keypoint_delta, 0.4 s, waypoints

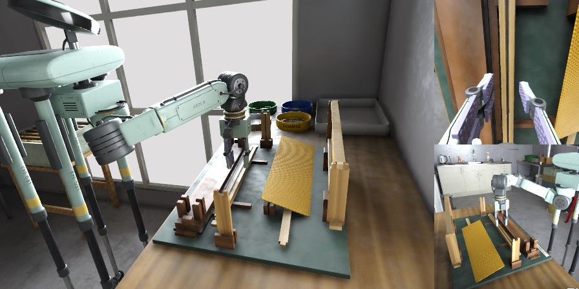R 24 425 807, 0 100 0, 94 0 -34, 39. Base. Camera 514, -4 41 91, 99 10 0

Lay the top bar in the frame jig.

R502540499499500498500500500 B500500500
